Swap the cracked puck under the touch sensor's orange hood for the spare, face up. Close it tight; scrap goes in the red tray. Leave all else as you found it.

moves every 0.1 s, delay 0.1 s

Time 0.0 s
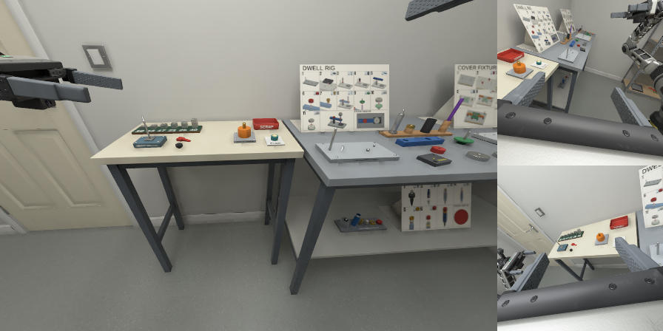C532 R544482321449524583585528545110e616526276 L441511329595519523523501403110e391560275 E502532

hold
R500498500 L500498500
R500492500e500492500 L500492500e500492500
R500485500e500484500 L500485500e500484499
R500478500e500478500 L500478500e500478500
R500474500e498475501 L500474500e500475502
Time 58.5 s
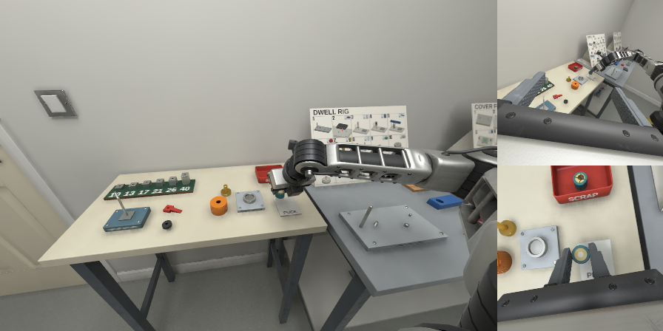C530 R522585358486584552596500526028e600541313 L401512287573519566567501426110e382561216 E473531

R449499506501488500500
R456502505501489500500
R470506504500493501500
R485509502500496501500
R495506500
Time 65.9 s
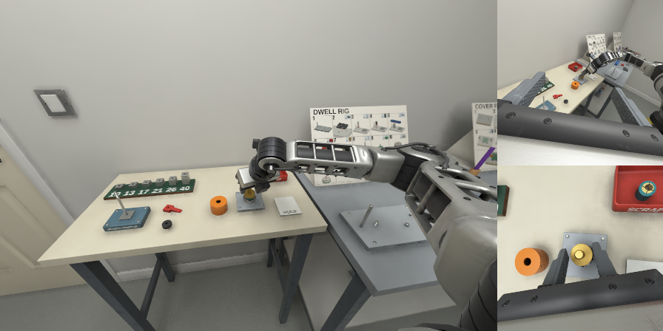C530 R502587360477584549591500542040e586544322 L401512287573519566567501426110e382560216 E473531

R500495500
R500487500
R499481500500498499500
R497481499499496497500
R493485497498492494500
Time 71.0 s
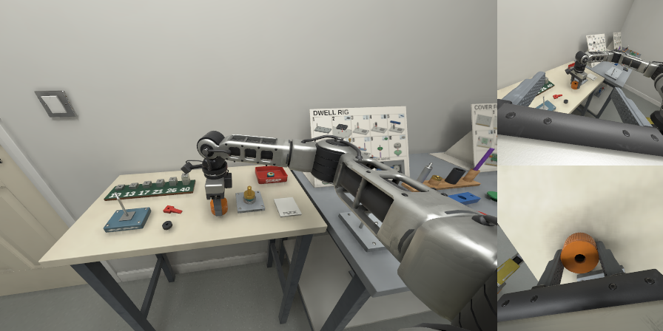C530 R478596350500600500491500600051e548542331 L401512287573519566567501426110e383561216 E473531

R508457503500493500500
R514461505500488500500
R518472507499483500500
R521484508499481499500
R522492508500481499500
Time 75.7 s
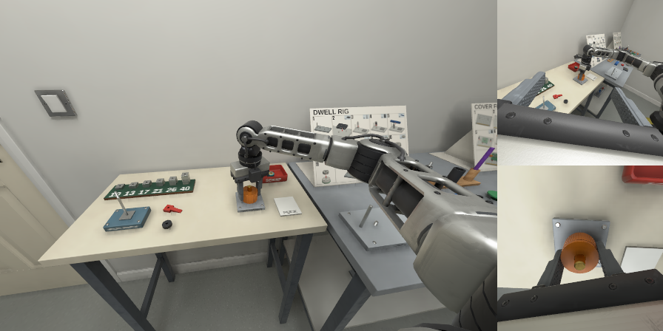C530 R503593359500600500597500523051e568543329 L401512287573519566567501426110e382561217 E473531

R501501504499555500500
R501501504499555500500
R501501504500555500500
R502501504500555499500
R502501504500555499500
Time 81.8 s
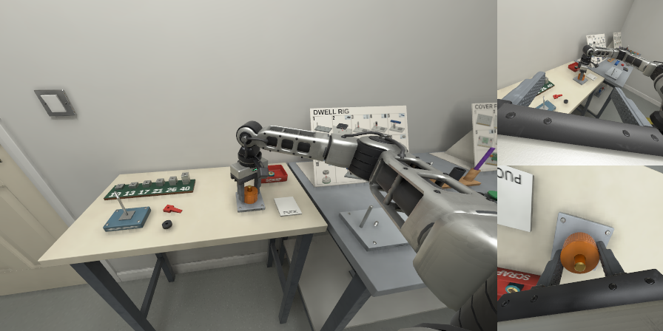C530 R502594359500600500411500454053e568540329 L401512287573519566567501426110e382560217 E473531

R502500501500557499500
R501500501500557499500
R501500501500557499500
R501500501499557499500
R501500501499557499500
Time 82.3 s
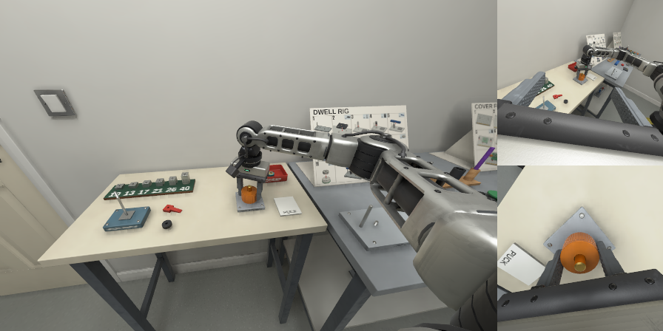C530 R503594359500600500415500553053e568541329 L401511287573519566567501426110e382560217 E473531

R500500501500557499500
R500500501500557499500
R500500502500557499500
R499500502500557500500
R499500502499557500500
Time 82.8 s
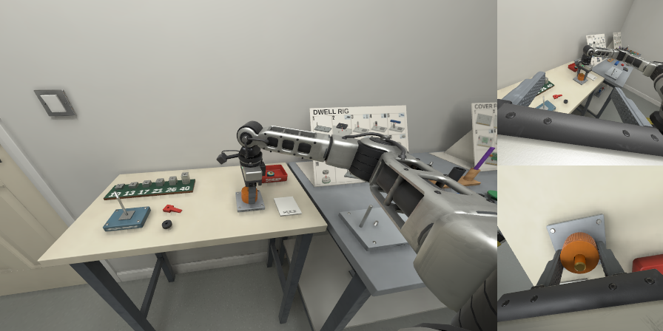C530 R503594359500600500502500600053e568542329 L401511287573519566567501426110e382560217 E473531

R499500503499557500500
R499500503500558500500
R500500504500558500500e500498500
R500500504500557500500
R500500504500557500500
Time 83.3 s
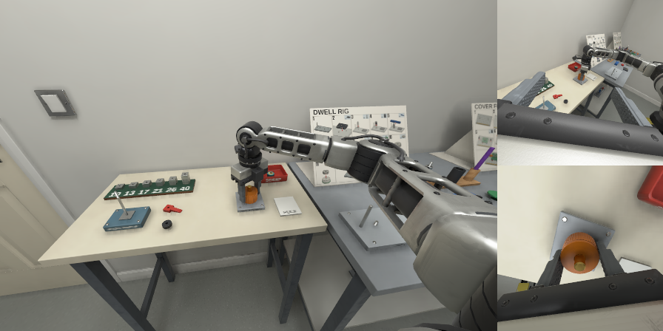C530 R503594358500600500588500548053e568543329 L401512287573519566567501426110e382561217 E473531

R500500504500558500500
R501500504500558500500
R501500504500558500500
R501500504501557500500
R502500504501557499500
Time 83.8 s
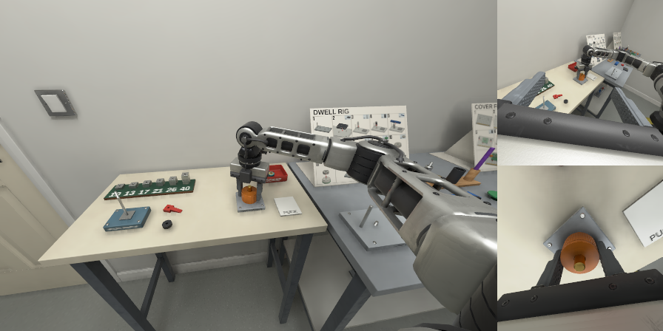C530 R502594358500600499586500448053e568544329 L401512287573519566567501426110e382561217 E473531

R502500504500558499500
R502500504500558499500
R503500504500552499500
R503500503500532499500
hold
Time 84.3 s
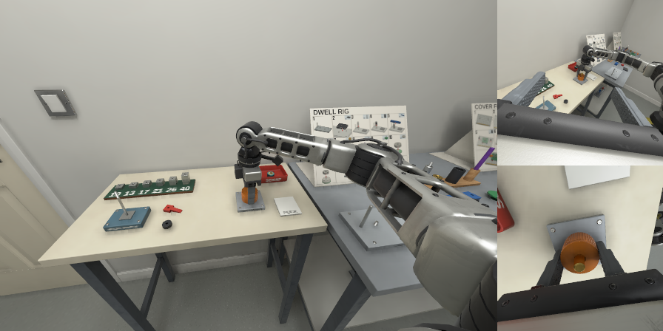C530 R502594359499600500506500400053e568546329 L401512287573519566567501426110e382561217 E473531

hold
R500500500500500500500
hold
hold
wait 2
R501500500500500500514
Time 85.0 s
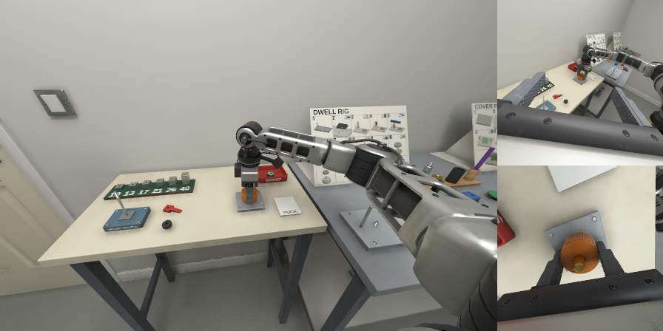C530 R502594359499600500503500400053e568546328 L401512287573519566567501426110e382561216 E473531

R500500500500500500509
hold
R500500500
R501500501500491499500
R502500502500469499500
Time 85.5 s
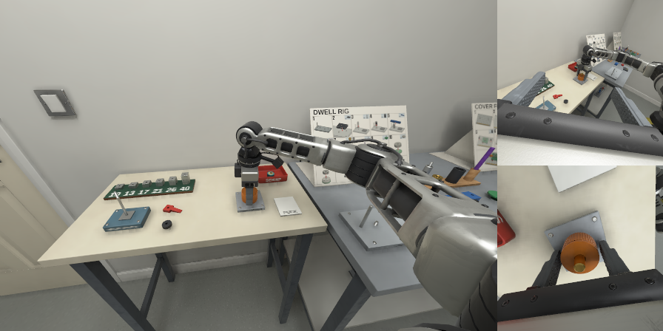C530 R502594359500600500508500400062e568546328 L401512287573519566567501426110e382561216 E473531

R502500502500451500500
R501500501500445500500
R500500500500444500500
R500500500500444500500
R500500500500444500500
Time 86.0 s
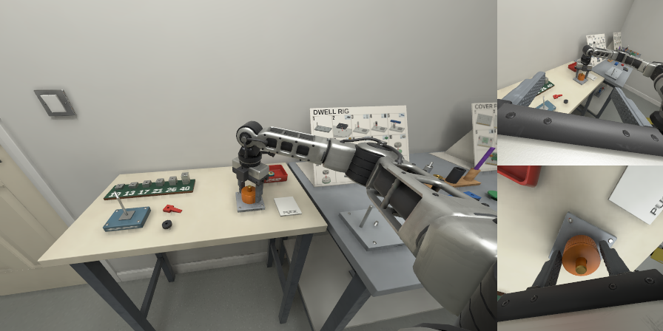C530 R503594359500600500587500451062e568545329 L401512287573519566567501426110e382561216 E473531

R500500500500444500500
R500500500500444501500
R500500500500444501500
R500500500500444500500
R500500500500444500500
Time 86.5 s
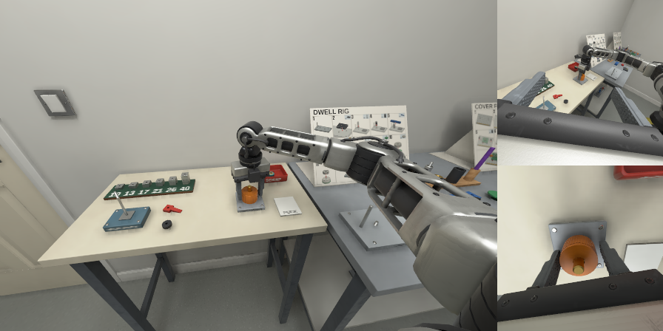C530 R503594359500600500586500551062e568544329 L401512287573519566567501426110e382561216 E473531

R500500500500444500500
R500500500500444501500e502494500
R500500500500444501500
R500499500500444500500
R500500500500444500500
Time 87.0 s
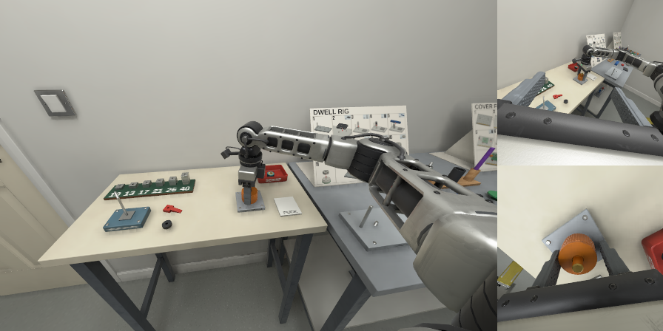C530 R503594359500600500500500600062e568542329 L401512287573519566567501426110e382561216 E473531

R500500500500444500500
R500500500500444500500
R500500500500444500500
R500500500500444501500
R500500500500444501500
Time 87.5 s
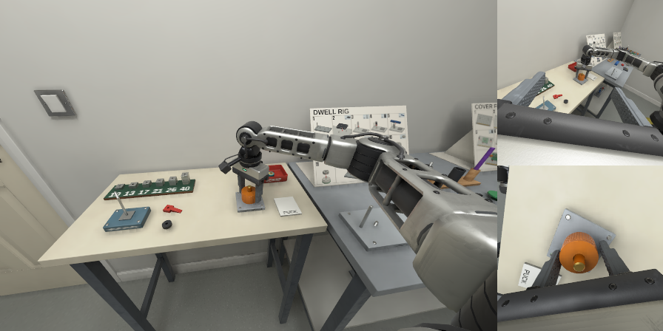C530 R503594359500600500413500550062e568542329 L401512287573519566567501426110e382561216 E473531

R500500500500444500500
R500500500500444500500
R500500500500444500500
R500500500500445500500
R500500500500455500500
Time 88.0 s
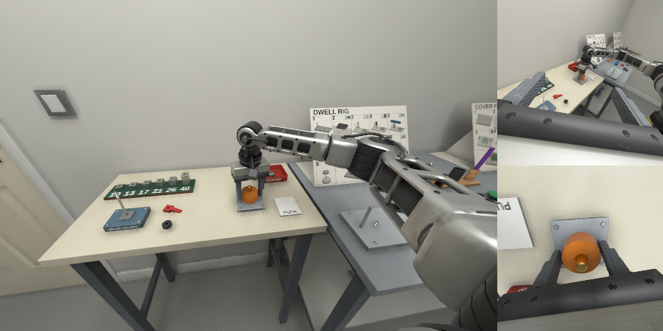C530 R503594359500600500413500451062e568542329 L401512287573519566567501426110e382561216 E473531

R500500500500476500500
hold
hold
R500500501500500500460
R500500501500500500460
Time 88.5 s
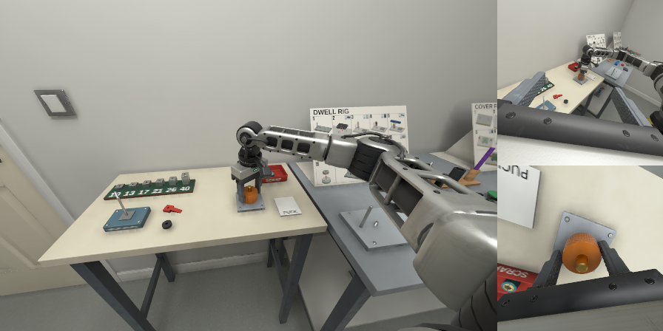C530 R502594359500600499426499433053e568542329 L401512287573519566567501426110e382561216 E473531

R502500502501501500460
R502500502501501500490
R502500502500511500490
R502500502500533500490
R502500502500550499500e500499500
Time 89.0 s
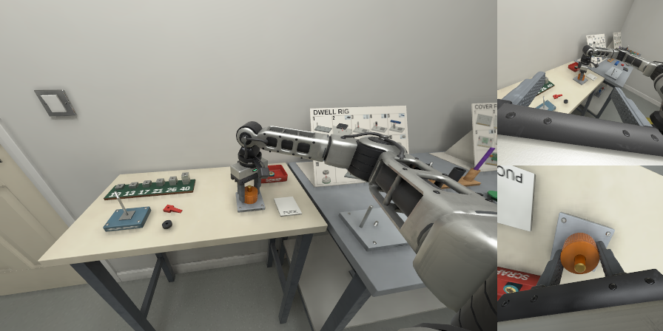C530 R503594359500600500413499450053e568542329 L401512287573519566567501426110e382561216 E473531

R502500502500556499500
R502500502500557499500
R502500502500558499500
R501500502500558499500
R501500502500557499500
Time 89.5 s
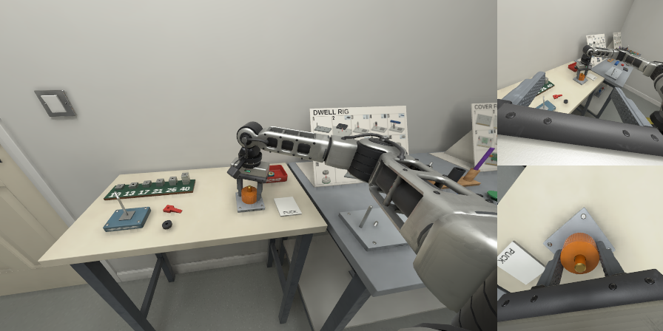C530 R503594359499600500413500549053e568543329 L401512287573519566567501426110e382561216 E473531

R501500502500557499500
R501500502500557499500e498498501
R501500502500557499500
R500500502499557499500
R500500502499558500500
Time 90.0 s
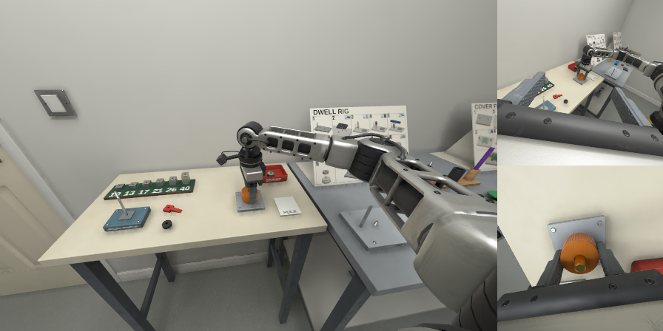C530 R503594359500600500498500600053e568543329 L401512287573519566567501426110e382561217 E473531

R500500503500558500500
R500500503500557500500
R500500503500557500500
R500500503500558500500
R500500504500558500500
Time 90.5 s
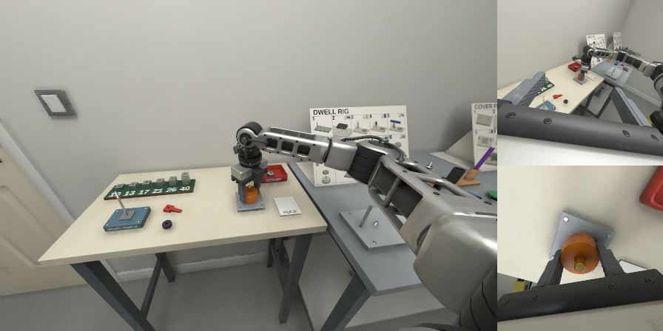C530 R503594359500600500586500552052e568544329 L401512287573519566567501426110e382561217 E473531

R501500504500557500500
R501500504500557500500e500500500
R501500504500558500500e501497500
R501500504500558500500e500499500
R502500504500557500500
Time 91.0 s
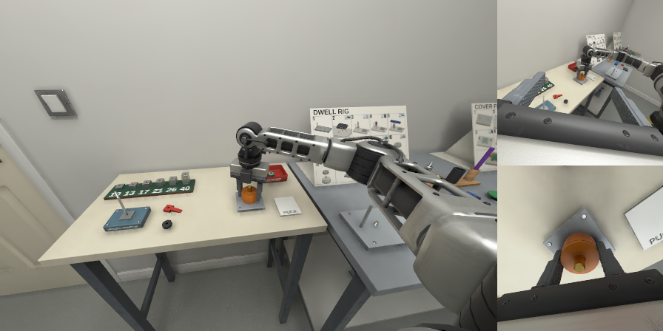C530 R503594359500600500588500452052e568544329 L401512287573519566567501426110e382561217 E473531

R502500504500557499500
R502500504500558499500
R502500503500558499500
R502500503500547499500
R503500503500525499500
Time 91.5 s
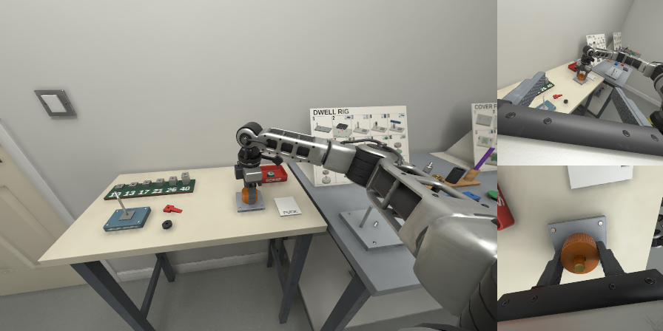C530 R502594359499600500515500401052e568546328 L401512287573519566567501426110e382561216 E473531

hold
hold
R500500500500500500500
hold
hold
hold
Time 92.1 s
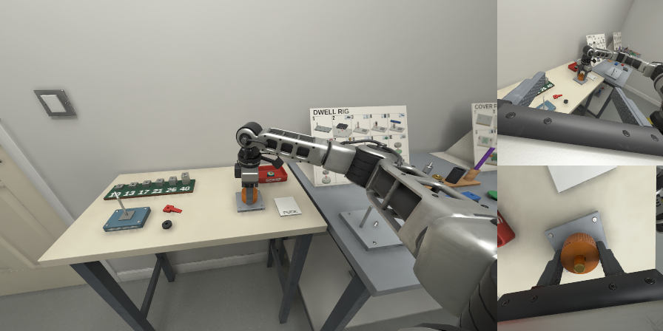C530 R502594359499600500503500400052e568546328 L401512287573519566567501426110e382561216 E473531

R501500500500500500514
R500500500500500500509
R500500500
R501500501500485499500
R502500502500462499500
R501500502500448500500
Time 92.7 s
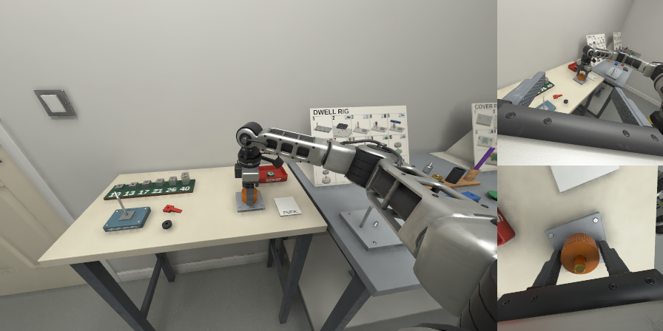C530 R503594359500600500519500402061e568546328 L401512287573519566567501426110e382561216 E473531

R500500501500445500500
R500500500500444500500
R500500500500444500500
R500500500500444500500
R500500500500444500500
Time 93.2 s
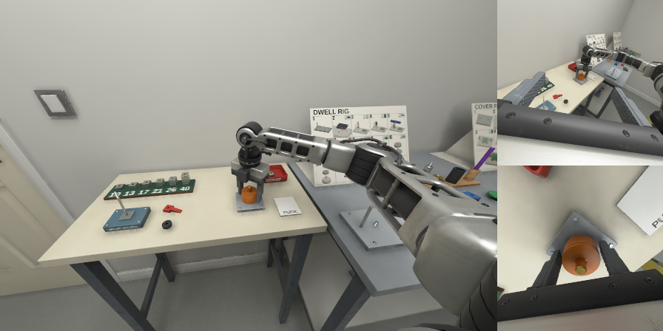C530 R503594359500600500594500466061e568545328 L401512287573519566567501426110e382561216 E473531

R500500500500444500500
R500500500500444501500
R500500500500444501500
R500500500500444500500
R500500500500444500500
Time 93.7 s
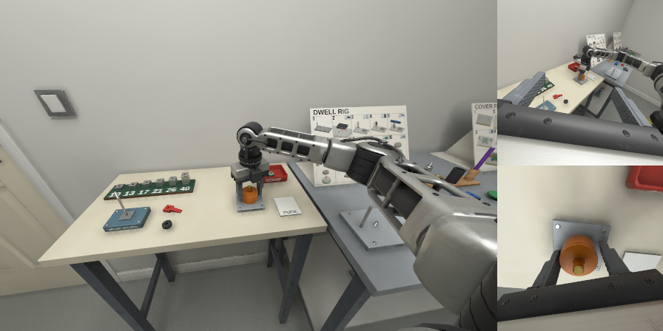C530 R503595359500600500577500564061e568544329 L401512287573519566567501426110e382561216 E473531

R500500500500444500500
R500500500500444500500e501496500
R500500500500444500500
R500500500500444500500
R500500500500444500500
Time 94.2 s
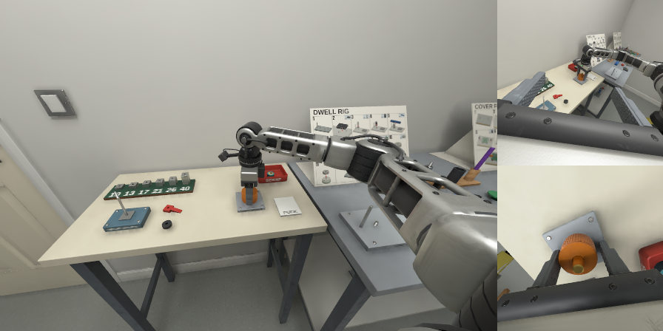C530 R503594359500600500483500599061e568543329 L401512287573519566567501426110e382561216 E473531

R500500500500444501500
R500500500500444501500
R501500500500444500500
R500500500500444500500
R500500500500444500500
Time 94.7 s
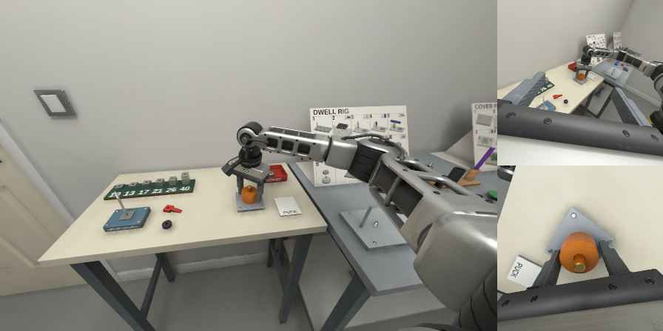C530 R503594359500600500406500535061e568543329 L401512287573519566567501426110e382561216 E473531

R500500500500444500500
R500500500500444500500
R500500500500445500500e501495500
R500500500500461500500
R500499500500483500500
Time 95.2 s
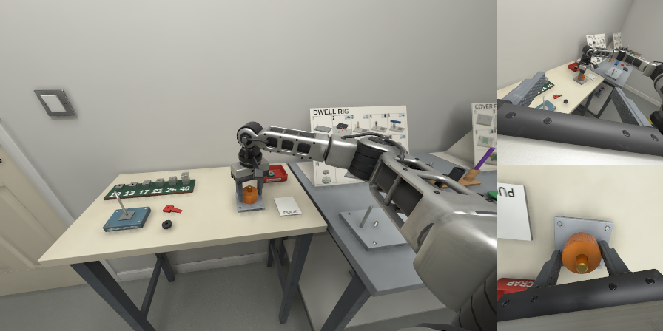C530 R503594359500600500421500439061e568541329 L401512287573519566567501426110e382561216 E473531

R500500500500496500500
R500500500500500500460
R500500500500500500460
R500500500500500500460
R502500502501501500490
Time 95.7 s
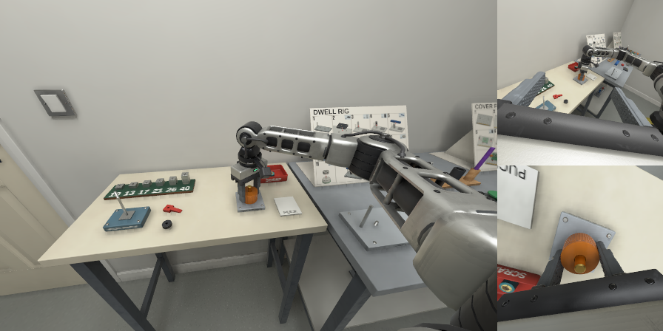C530 R503594359500600500426499433052e568541329 L401512287573519566567501426110e382560217 E473531

R502500502501502500490
R502500502500517499490
R502500502500539499500
R502500502500553499500
R502500502500557499500
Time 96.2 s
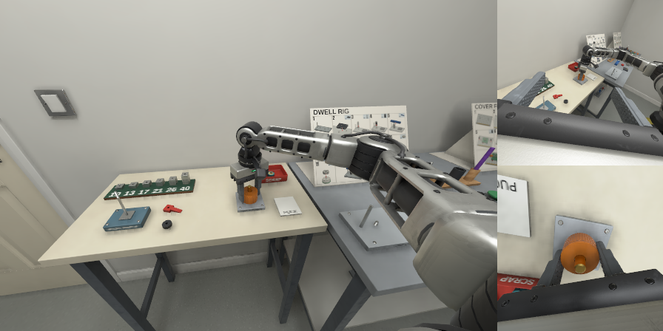C530 R503594359500600500407500464051e568541329 L401512287573519566567501426110e382560216 E473531

R502500502500557499500
R501500502500557499500
R501500502500558499500
R501500502500558499500
R501500502500557499500
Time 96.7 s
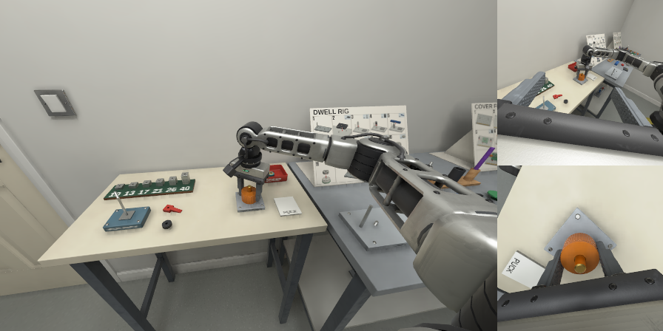C530 R503594359500600500422500563051e568543329 L401512287573519566567501426110e382561217 E473531

R501500502500557499500
R501500502500557499500
R501500502500557499500e500498500
R500500502499558499500
R500500503499558499500
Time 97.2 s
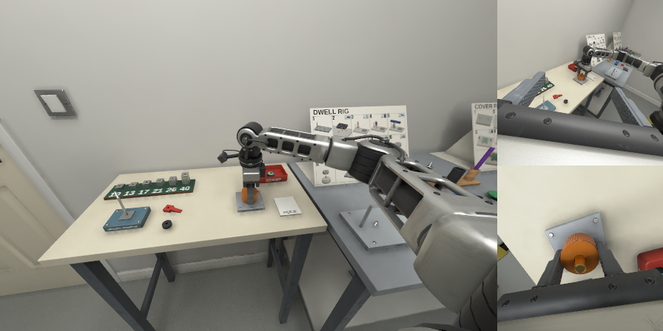C530 R503594359500600500515500599051e568543329 L401512287573519566567501426110e382561217 E473531

R500500503499557500500
R500500503500557500500
R501500503500558500500
R501500503500558500500
R501500503500557500500
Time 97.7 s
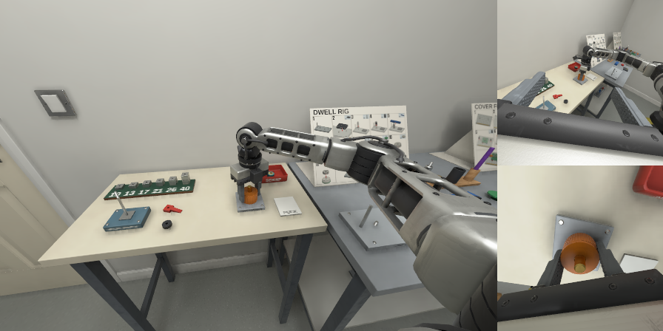C530 R503595359500600500589500546051e568544329 L401512287573519566567501426110e382561217 E473531

R501500504500557500500
R501500504500558500500
R501500504500558500500
R501500504500557500500e500499500
R502500503500557500500
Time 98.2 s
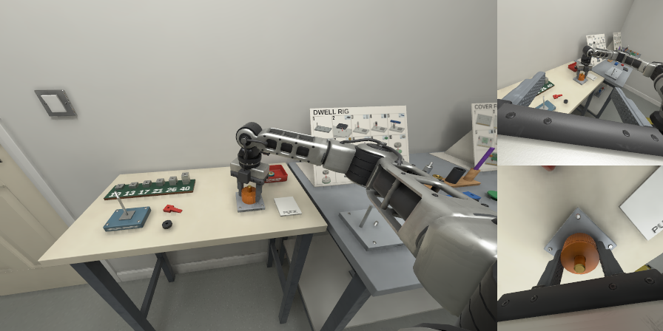C530 R503595359500600500579500438051e568545329 L401512287573519566567501426110e382561217 E473531

R502500503500558500500
R502500503500557500500
R502500503500541500500
R502500503500519500500
hold
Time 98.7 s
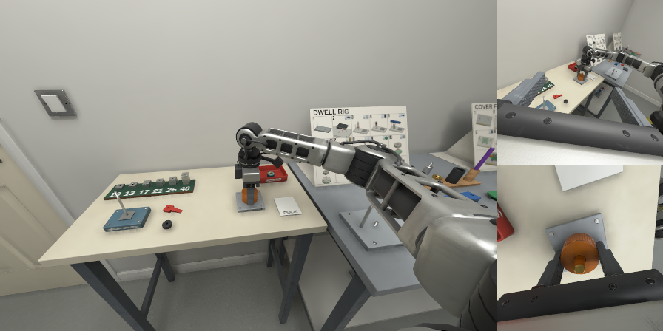C530 R502595359500600500503500400051e568546328 L401512287573519566567501426110e382561216 E473531

hold
R500500500500500500500
hold
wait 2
R500500500500500500514
R500500500500500500510
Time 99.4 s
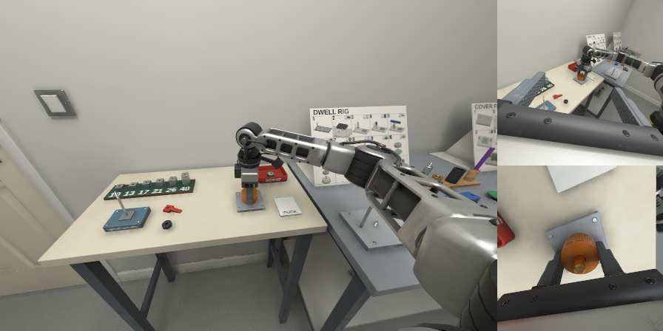C530 R502595359500600500502500400051e568546328 L401512287573519566567501426110e382561216 E473531

hold
R500500500
R500500501500497500500
R501500502500478500500
R502500502500457500500
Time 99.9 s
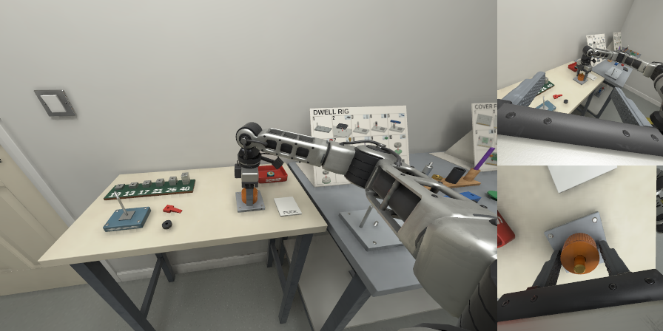C530 R502595359500600500508500400061e568546328 L401512287573519566567501426110e382561216 E473531

R502500501500446500500
R501500500500444500500
R500500500500444500500
R500500500500444500500
R500500500500444500500
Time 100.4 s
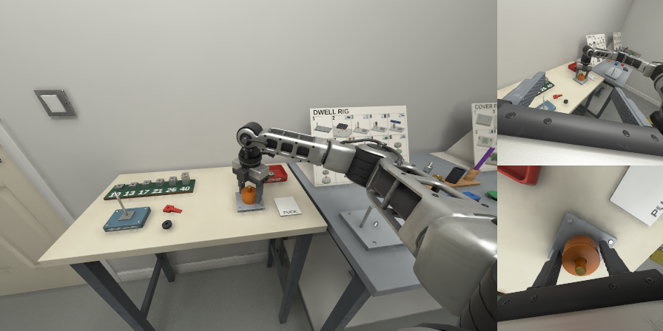C530 R503595359500600500588500452061e568545328 L401512287573519566567501426110e382561216 E473531

R500500500500444500500
R500500500500445501500
R500500500500445501500
R500500500500444500500
R500500500500444500500
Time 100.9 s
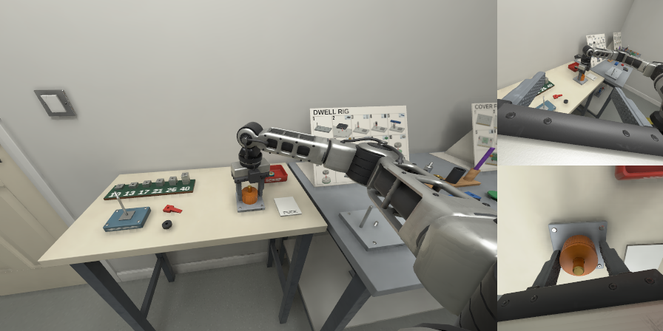C530 R503595359500600500586500551061e568545328 L401512287573519566567501426110e382561216 E473531

R499500500500444500500
R500500500500444501500e502495500
R500500500500444501500
R501500501500444500500
R500500500500444500500
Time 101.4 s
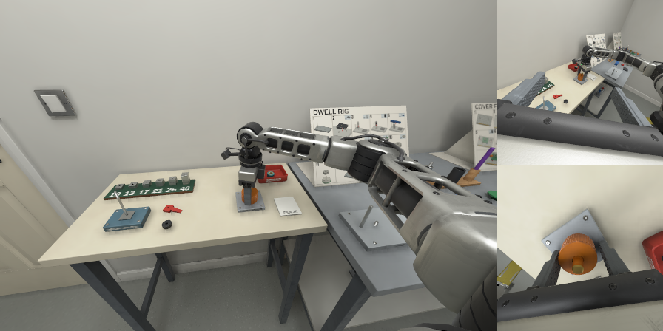C530 R503595359500600500498500600061e568543329 L401512287573519566567501426110e382561216 E473531

R500500500500445500500
R500500500500445500500
R500500500500444500500
R500500500500444501500
R500500500500444501500
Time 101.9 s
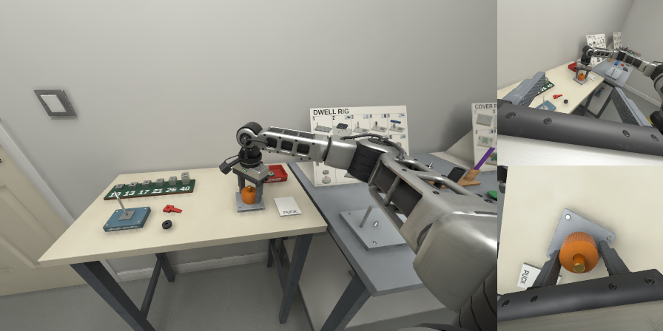C530 R503595359500600500413500549061e568543329 L401512287573519566567501426110e382561216 E473531

R500500500500444500500
R499500500500444500500
R500500500500444500500
R500500500500448500500
R500500500500468500500
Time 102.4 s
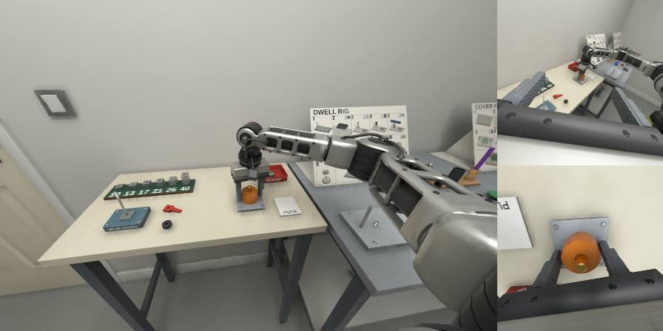C530 R503595359500600500413500450061e568542329 L401512287573519566567501426110e382561216 E473531

R500500500500488500500
hold
R500500500500500500460
R500500500500501500460
R502500502501501500460
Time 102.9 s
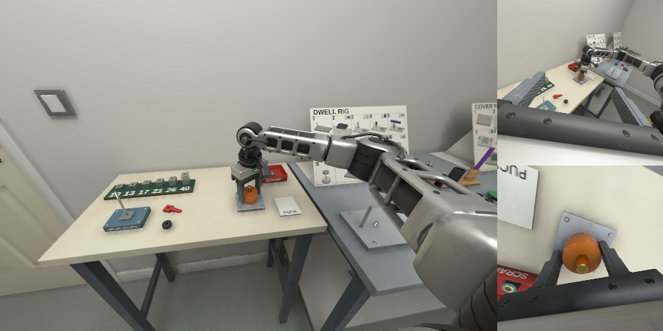C530 R502595359500600499425500434053e568542329 L401512287573519566567501426110e382561216 E473531

R502500502501501500490
R502500502500504500490
R502500502500522499490e500497500
R502500502500542499500
R502500502500551499500
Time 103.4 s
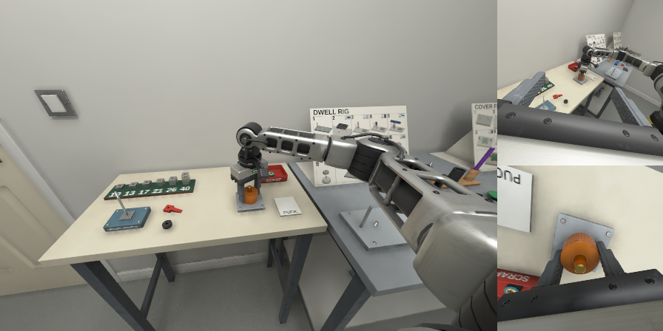C530 R502595359500600500412500452053e568542329 L401512287573519566567501426110e383561216 E473531

R502500502500553499500
R502500502500553499500
R501500502500553499500
R501500502500553499500
R501500502500553499500
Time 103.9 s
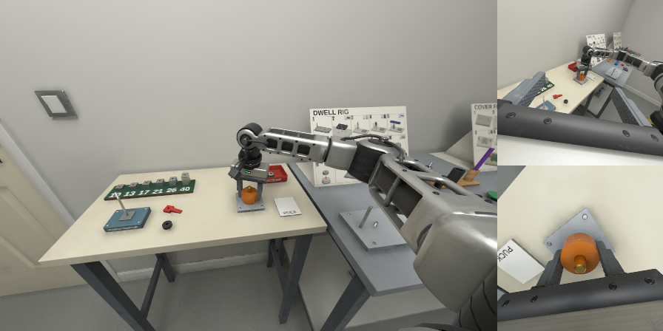C530 R503595359500600500410500544053e568543329 L401512287573519566567501426110e382561216 E473531

R501500502500553499500
R501500502500553499500
R500500502500553499500e498497501
R500500502499553499500
R500500502499554500500
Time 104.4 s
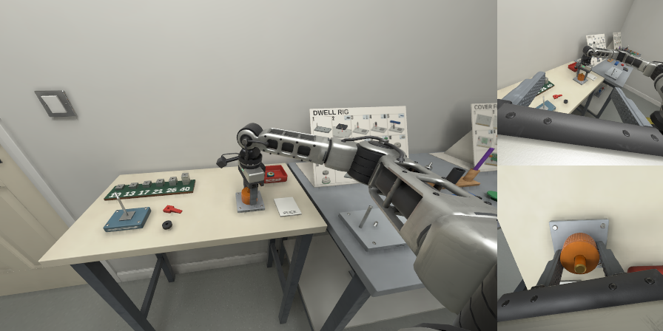C530 R503595359500600500485500599053e568543329 L401512287573519566567501426110e382561217 E473531

R500500503500554500500
R500500503499553500500
R500500503499553500500
R500500503500553500500
R500500503500553500500
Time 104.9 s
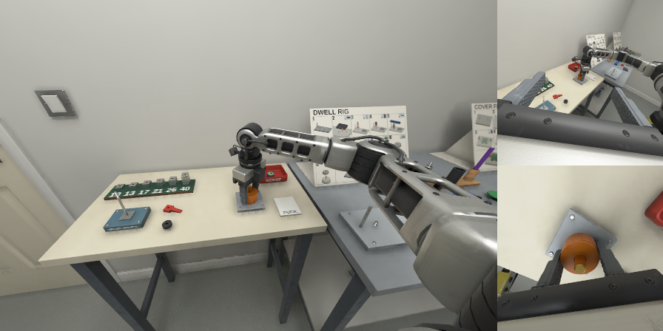C530 R503595359500600500573500568053e568544329 L401512287573519566567501426110e382561217 E473531

R500500504500554500500
R501500504500554500500
R501500504500553500500
R501500504500553500500
R501500504500554500500
